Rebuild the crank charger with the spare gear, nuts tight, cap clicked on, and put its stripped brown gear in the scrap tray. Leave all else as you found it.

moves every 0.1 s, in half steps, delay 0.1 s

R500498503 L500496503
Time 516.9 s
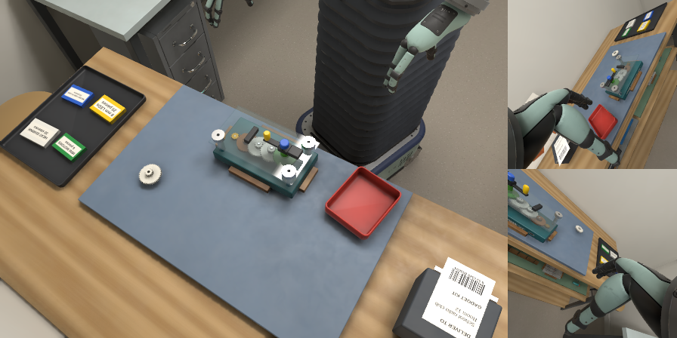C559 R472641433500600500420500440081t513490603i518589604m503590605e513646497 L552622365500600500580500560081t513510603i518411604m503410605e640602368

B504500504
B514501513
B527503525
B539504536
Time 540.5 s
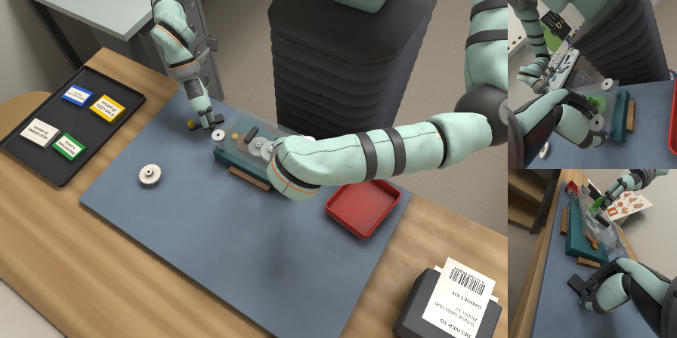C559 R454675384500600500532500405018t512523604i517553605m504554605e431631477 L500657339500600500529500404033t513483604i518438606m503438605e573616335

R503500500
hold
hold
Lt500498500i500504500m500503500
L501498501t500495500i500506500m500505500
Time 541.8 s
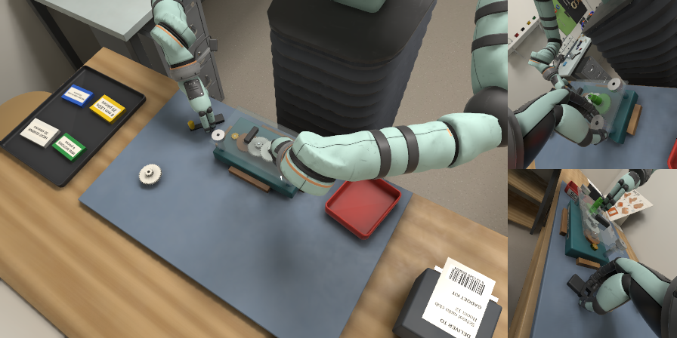C559 R454675384500600500532500405018t512523604i517553605m504554605e431631477 L500657339501600500564499423022t512479604i518444606m503445605e583621338

Rt502511497i500494498m499497499 L503496500499402501500t503480493
L503496500499402501500t504479493i499517494m501508497e545530528
L501496501500402503500i499518494
L501496501500404503500e510538536
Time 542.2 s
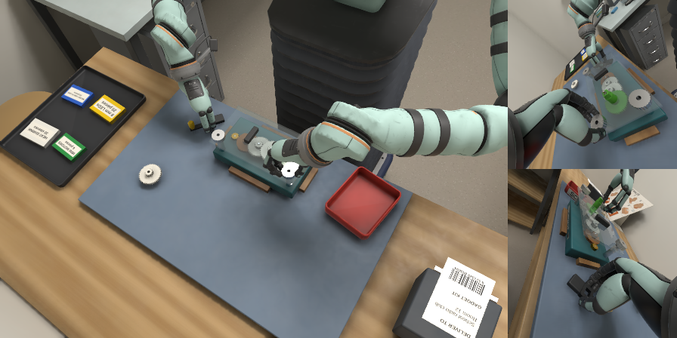C559 R454675384500600500532500405018t512523604i517553605m503554605e431631477 L500657339501600500600499497020t512478604i518444606m504445605e593628344

L501498501499404501500
L501496501500402500500
L501496501500402500500e448554558
L500496503497402500500
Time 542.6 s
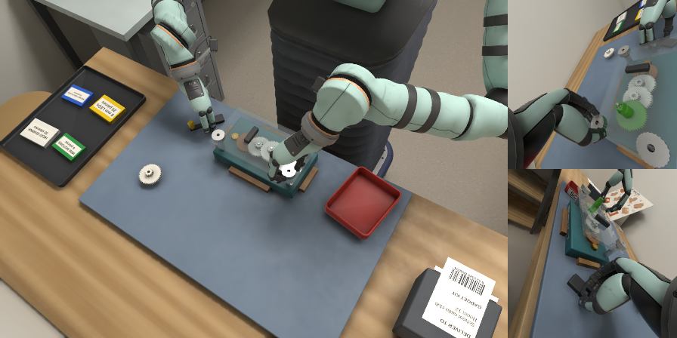C559 R454675384500600500532500405018t512523604i517553605m503554605e431631477 L500657338500600501576499565020t512478604i518445606m504446605e588638354

L500496503497400500500
L501496501499408499500e415534576
L502496504497444497500
L502496504497482497500e479502511
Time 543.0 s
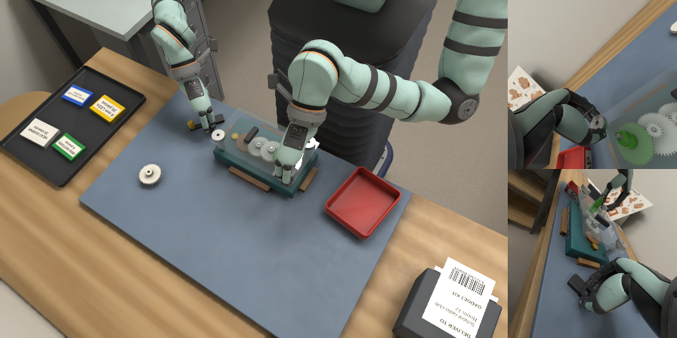C559 R454675384500600500532500405018t512523604i518553605m503554605e431631477 L500657338500600500524500597020t511478604i518445606m504446605e572646369

hold
hold
R501496501 Lt505478493m500507498
hold
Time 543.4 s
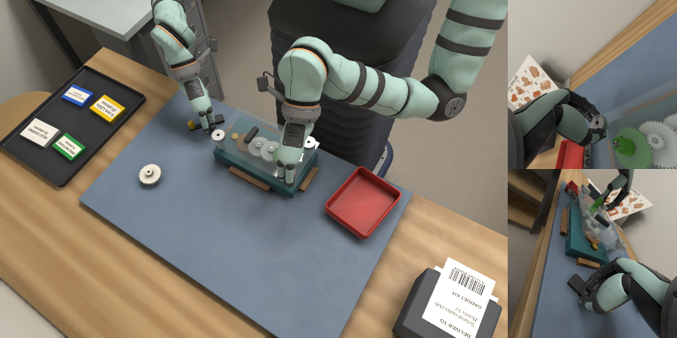C559 R454675384500600500532500405018t512523604i518553605m503554605e431631477 L500657339500600500523500597020t511478604i518445606m504446605e572646369

hold
hold
Lt505479493i499516494m500506497
R503498503t501505499i500497499m500499500 L501496501t502490498i499508498m500503499
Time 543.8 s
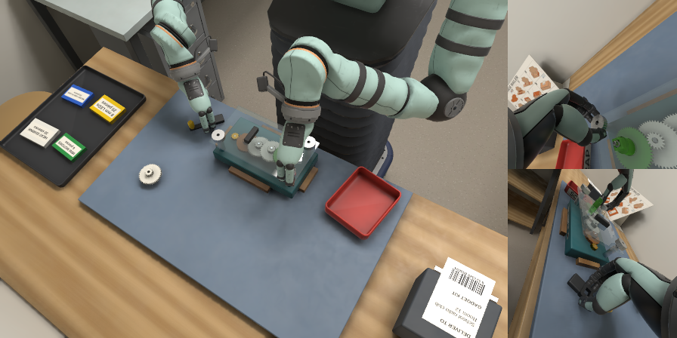C559 R454675384500600500532500405018t513523604i518553605m503554605e431631477 L500657339500600500523500597020t512478604i518445606m504446605e572646369

Rt500499500i500501500m500501500 L501496501500508500500t499500500i499500500m501500500
R501498501 L500496503500546500500t500501500i500499500m500499500
Rt500498500i500501500m500502500 L500498503500586500500t500501500i500499500m500498500
Rt500498500i500502500m500502500 L503498500503604500500t500502500i500498500m500498500
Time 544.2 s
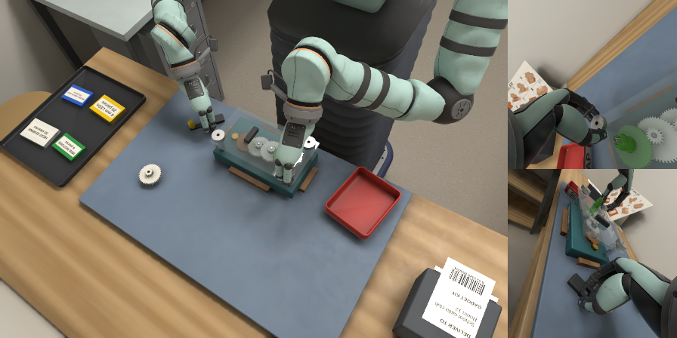C559 R454675384500600500532499405021t513522604i518555605m503555605e431631477 L499657339500600499546501589024t512480605i518443606m504444606e581641358

R503496500t500496500i500504500m500504500 L503496500503606500500t500503500i500497500m500497500
R501484501500502500500t500493500i500508500m500506500 L503496500501606501500t500505499i500494499m500495499
R501472501500506500500t500496500i500506500 L503496500501608501500t500502500i500496499
R504464498500518500500 L501496501503608500500i500498500m500498500e513446457
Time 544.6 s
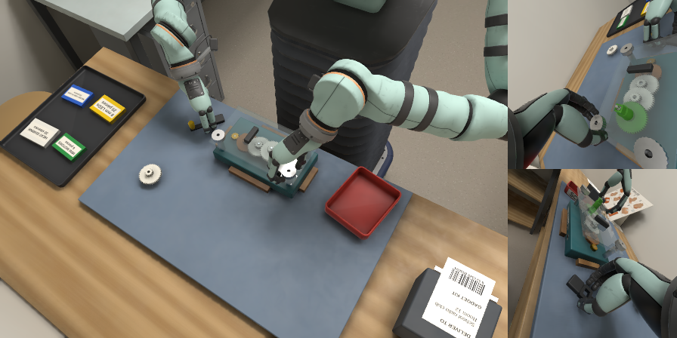C559 R455672384500600500530500405032t512517604i518561605m503561605e431631477 L500657339501600499598499518033t512484604i518438605m504439605e594626343

R504462496501530501500m501502500 L501496499503606500500t501499500
R505464491500536500500 L501496499501606501500i500501500e465466470
R507466487500536500500 L500496500503608500500
R509466484500536500500 L499496501503608500500
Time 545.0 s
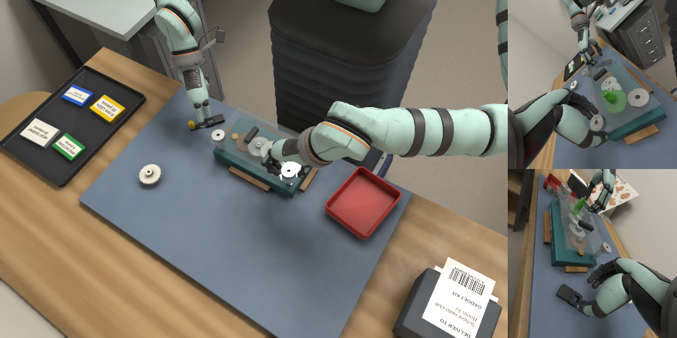C559 R456664382500600500505500400034t512516604i518562605m504562605e433633474 L500657339501600499580499440032t513483604i518439606m504439606e587618336

R509468481500536500500 L500494500503606500500
R511470480500536500500 L501496501501608499500
R512470478499536501500 L500496503500608500500
R513472477500536503500 L500496503500608500500
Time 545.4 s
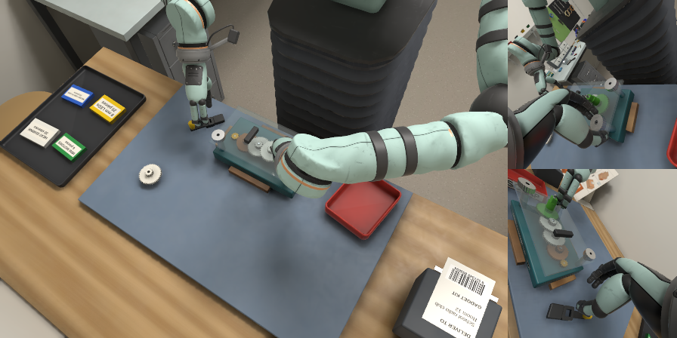C559 R457658377500600500477500403034t512516604i518562605m504563605e438638465 L500657339500600500511500401031t513483604i518439605m504439606e569611333

R515474475500534500500 L500496503499608499500
R515478475500536500500 L501496501499606499500
R515478473500536500500 L501496501499606499500
R516480471500536503500 L500496503499608499500e435448511
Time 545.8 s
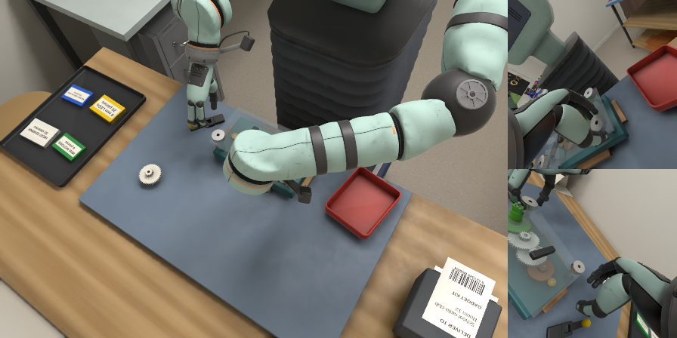C559 R460654372501600500454500411034t512516604i518562605m504563605e447643453 L500657339499600500444500417031t513483604i518439605m504439606e553604335

R516484471500536503500 L500496500499602499500e446440505
R516490471500534500500 L501494499499562499500
R516496471500534500500 L501496501499520499500
R515510475499532501500
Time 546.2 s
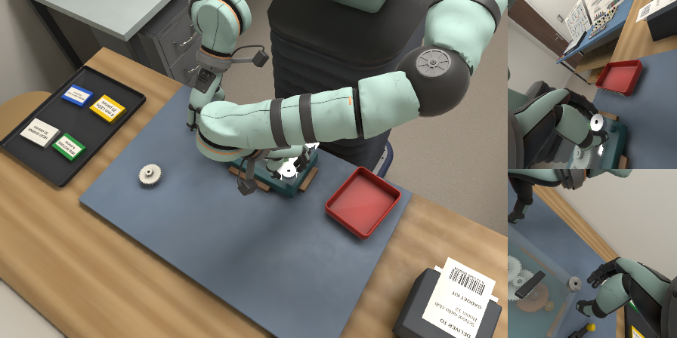C559 R463651365501600500432501427034t512516604i518562605m504563605e461646441 L499657339500600500407500462031t513483604i518439605m504439606e546596336

R512522484500528503500
R505524494499516501500
R501520501
R499510504500500500500
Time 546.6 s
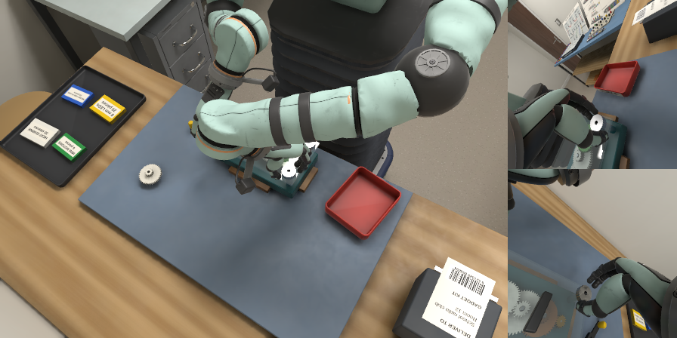C559 R464657362500600500420500440034t512516604i518562605m504563605e465647440 L500657339500600500407500463031t513483604i518439605m504439606e546596336

R500502503
hold
hold
hold
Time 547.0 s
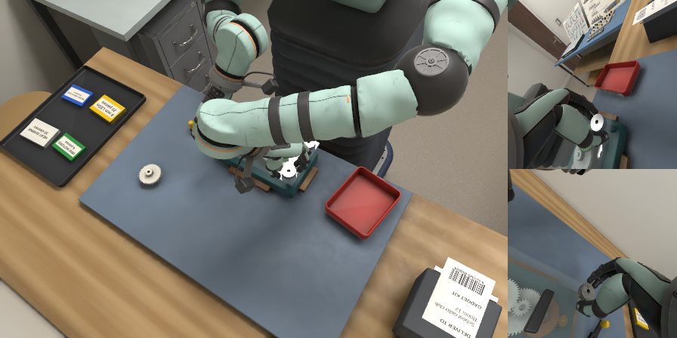C559 R464658362500600500420500440034t512516604i518562605m504563605e464647440 L499657339500600500407500463031t513483604i518439605m504439606e546596336

hold
hold
L503498503
hold
hold
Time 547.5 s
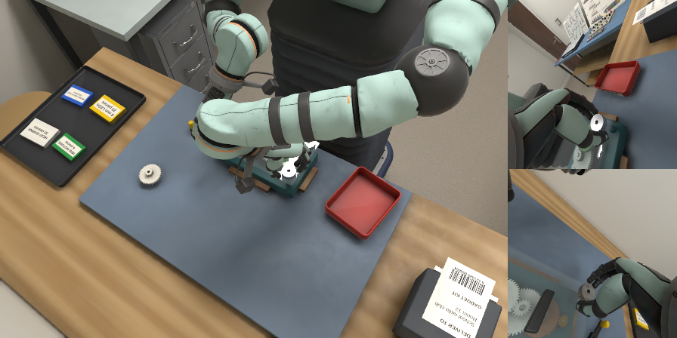C559 R464657362500600500420500439034t512516604i518562605m504563605e464647440 L500657339500600500407500463031t513483604i518439605m504439606e546596336

R501496501500502500500t500501500i500499500m500499500 Li500501500m500502500
Rt500505500i500495500m500495500 Lt500496500i500505500m500506500e496490499
R501496501
Ri500495500m500495500 Lt500496500i500505500m500506500
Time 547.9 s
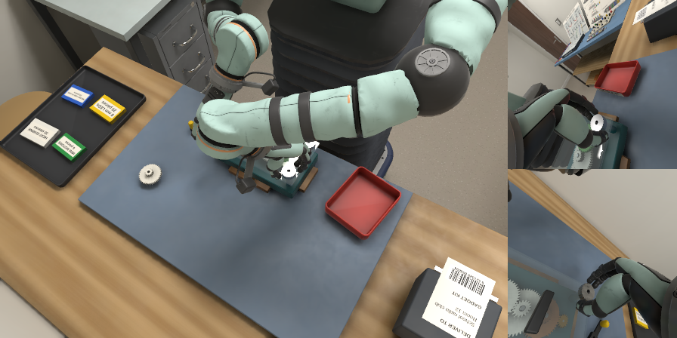C559 R464657362500600500420500440029t513519604i518560605m504560605e465647440 L500657339500600500407500462027t513481604i518441605m504442606e546595336

Rt500503500i500495500m500495500 Lt500501500i500506500m500506500
R501496501500492500500t500498500i500497500m500495500e479492502 L501496501500494500500t500497499i499503499m500502499
R501496501500454500500t501500500i500499500m500499500 L501496501500456500500t501488497i499508497m500504497
R501498501500414500500t501508498i500494498m500498498 L501498501500414500500t502479494i499512495m500506496
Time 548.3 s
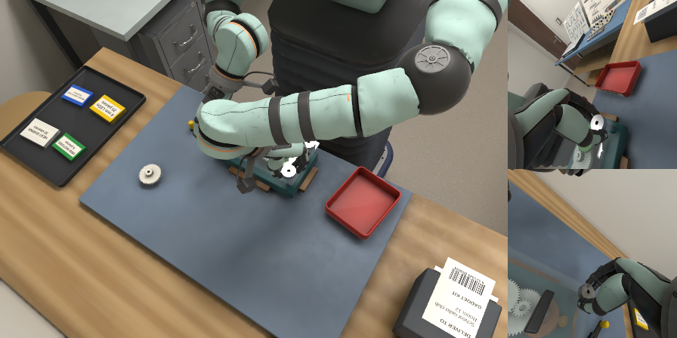C559 R464657361500600500430500429025t513519604i518557606m504556606e458645442 L500657339500600500414500449023t513480604i518445605m504445605e547594335

R500498503500396500500t501517496i500489497m500495498 L500498500500396500500t502479494i499512496
R500496503500392497500t501521493i499486495m500493497 L501496501500394500500t502480494i499513496m500507498
R500496503500392497500t500520494 L501496501500394503500
R500496503500394497500t500520494i499487496m500493498 L501496501500394503500
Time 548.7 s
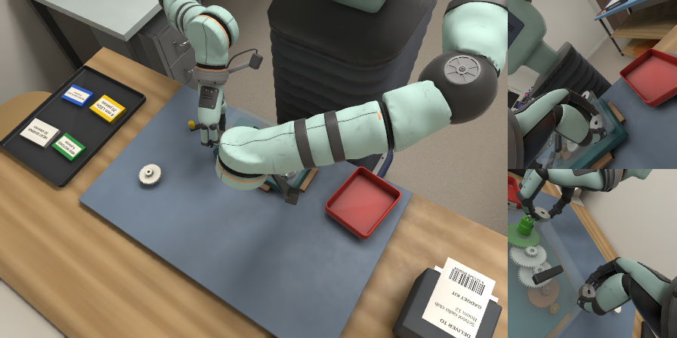C559 R465658362499600501493501400020t514523604i518555605m503555605e433631449 L500657339501600499467500406020t513478604i518445605m503446605e560597330

R499494501500394497500e452448493 L501496501501394501500
R497494500500394497500 L501498501501394501500
R497496500499392499500e486464457 L501498501499394501500
R499496499499394499500 L503496500499394501500
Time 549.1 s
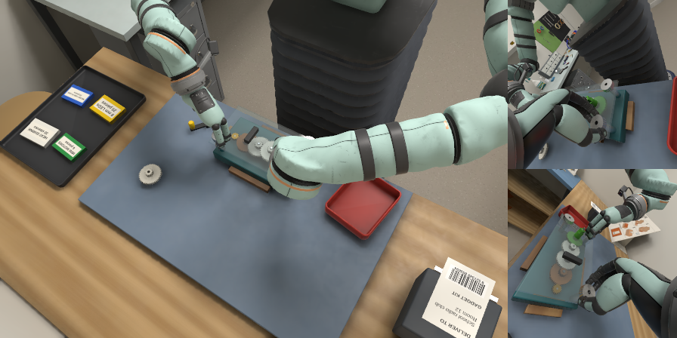C559 R465657362499600500575501434020t514523604i518555605m503555605e426621445 L500657339501600499555499417020t513478604i518445605m503446605e580599327

R499496499501394499500 L503498500500392503500
R500496500501392499500 L503498500499394501500
R501496499500394500500 L504498501501398501500e537494502
R501496499500396500500 L503498503500400503500
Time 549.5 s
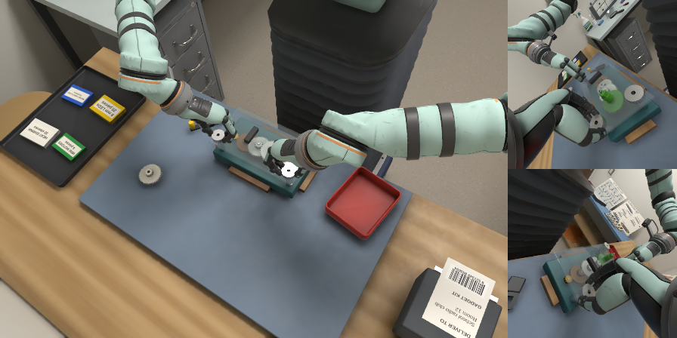C559 R464657362500600500600500509020t514523604i518556605m503555605e429614428 L500657339502600500598498483020t513478604i518444605m503446605e592595326

R503494500500396500500 L503498503499396501500
R503494500501394501500 L501498501499394501500
R503496500500392503500 L501498501499392501500
R503496500499392501500 L503496500497392500500
